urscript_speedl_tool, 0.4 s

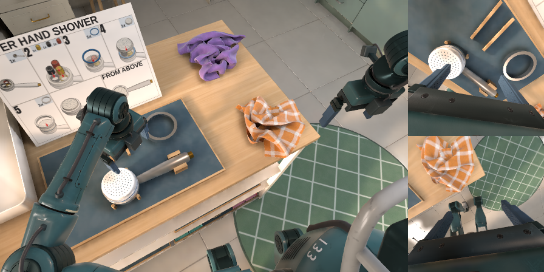R 367 531 345, 0 100 0, 97 0 22, 110. L -170 638 294, 0 100 -1, 52 0 85, 110. Base. Camera 751, 3 88 47, 100 -4 0

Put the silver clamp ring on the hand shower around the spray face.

speedl(in_tool([0.000, 0.000, 0.000, 0.00, 0.00, 0.00]), a=5) # right
rq_move(0) # right
speedl(in_tool([0.023, 0.226, 0.002, 0.00, -0.01, -0.62]), a=5) # left
rq_move(0) # left
set_base([0.000, 0.000, 0.000])
